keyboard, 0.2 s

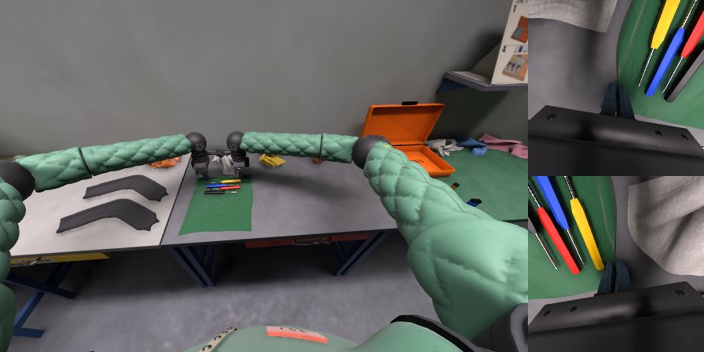R -112 627 633, 0 100 0, -8 0 100, 5. L -286 627 625, 0 100 0, 9 0 -100, 4. Base. Head -5 44. Camera 1440, 0 70 71, 100 0 0

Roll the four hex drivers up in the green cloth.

R> s2 x1 L> s3 x1
